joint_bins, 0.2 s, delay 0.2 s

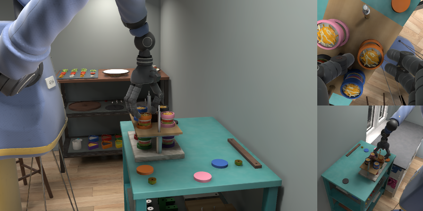R joints 137 30 -121 137 -58 25 -18, 511 -104 174, -1 0 -100, -86 -51 1, 59, tips 0 -42 177, 15 40 178, -15 40 178. Torso joints 615. Base. Camera 454 -1282 530, 9 96 -27, 100 -9 0

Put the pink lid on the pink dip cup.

128 128 128 128 128 128 128 100 128 128 128 128 128 128 128 128 128 128 128 128 128
